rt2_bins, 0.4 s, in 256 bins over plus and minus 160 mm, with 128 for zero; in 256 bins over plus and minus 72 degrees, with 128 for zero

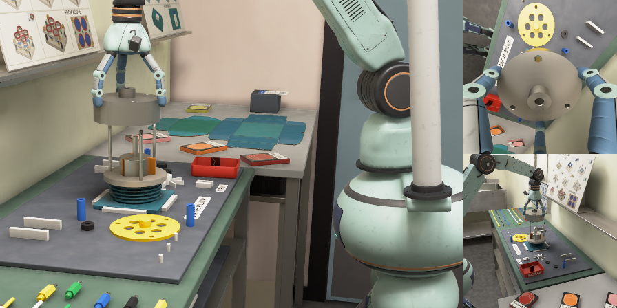R 509 186 249, 1 1 -100, 100 0 1, 128, tips 0 -73 148, 61 36 147, -61 36 147. Base. Camera 67 1431 465, 17 -95 -24, -98 -18 3

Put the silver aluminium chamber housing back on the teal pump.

0 126 97 117 128 128 128 53 128 128 128 128 128 128 128 128 128 128 128 128
